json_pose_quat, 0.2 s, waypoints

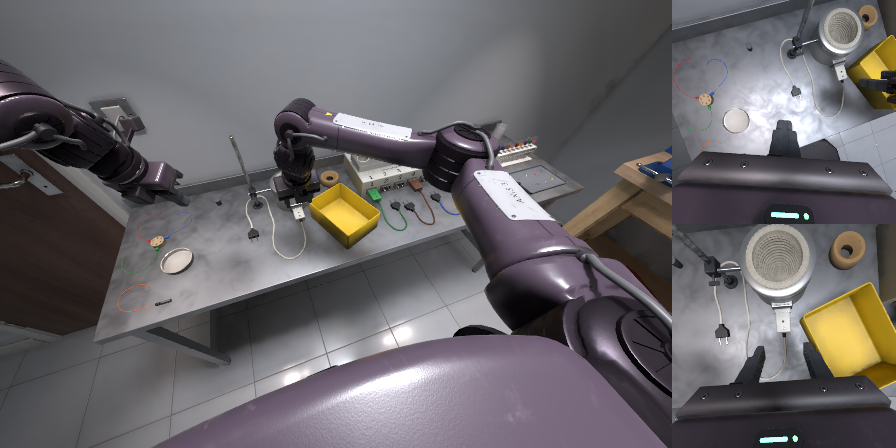R 608 -76 974, 34 1 -94, 1 -100 0, 54. L 587 188 1085, 28 -20 -94, -40 -92 7, 0. Camera 129 -24 1453, 59 -21 -78, -33 -94 0
{"right": {"position": [0.608, -0.076, 0.974], "rotation": [0.002, -0.985, -0.004, -0.173], "gripper": 0.054}, "left": {"position": [0.587, 0.188, 1.085], "rotation": [0.069, 0.965, -0.194, 0.161], "gripper": 0.000}}

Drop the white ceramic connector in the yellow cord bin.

{"right": {"position": [0.608, -0.077, 0.974], "gripper": 0.055}, "left": {"position": [0.587, 0.188, 1.084]}}
